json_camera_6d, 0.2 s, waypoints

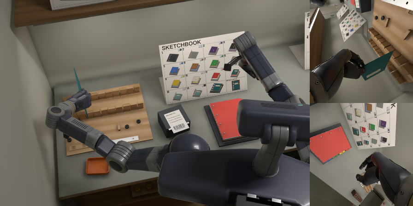R 421 -110 1534, 64 65 41, -27 -30 91, 9, tips 15 30 124, 15 64 126, 6 44 74, -10 40 66, -21 39 60. L -325 -23 1609, -27 -33 91, -95 21 -21, 0, tips 17 -42 123, 22 -54 123, 4 -53 124, -10 -40 66, -21 -39 60. Base. Camera 1422, -4 -63 -77
{"right": {"position": [0.421, -0.110, 1.534], "rotation": [-0.718, 0.695, 0.019, -0.271, -0.305, 0.913], "gripper": 0.009, "thumb": [0.015, 0.030, 0.124], "index": [0.015, 0.064, 0.126], "middle": [0.006, 0.044, 0.074], "ring": [-0.010, 0.040, 0.066], "little": [-0.021, 0.039, 0.060]}, "left": {"position": [-0.325, -0.023, 1.609], "rotation": [0.123, 0.921, 0.370, -0.955, 0.211, -0.210], "gripper": 0.000, "thumb": [0.017, -0.042, 0.123], "index": [0.022, -0.054, 0.123], "middle": [0.004, -0.053, 0.124], "ring": [-0.010, -0.040, 0.066], "little": [-0.021, -0.039, 0.060]}, "base": [0.000, 0.000, 0.000]}

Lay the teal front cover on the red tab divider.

{"right": {"position": [0.421, -0.110, 1.534], "rotation": [-0.718, 0.695, 0.019, -0.271, -0.305, 0.913], "gripper": 0.009, "thumb": [0.015, 0.030, 0.124], "index": [0.016, 0.064, 0.126], "middle": [0.006, 0.044, 0.074], "ring": [-0.010, 0.040, 0.066], "little": [-0.021, 0.039, 0.060]}, "left": {"position": [-0.295, -0.034, 1.591], "rotation": [0.071, 0.929, 0.364, -0.951, 0.172, -0.255], "gripper": 0.000, "thumb": [0.019, -0.062, 0.114], "index": [0.020, -0.042, 0.117], "middle": [0.004, -0.042, 0.117], "ring": [-0.010, -0.040, 0.066], "little": [-0.021, -0.039, 0.060]}, "base": [0.000, 0.000, 0.000]}
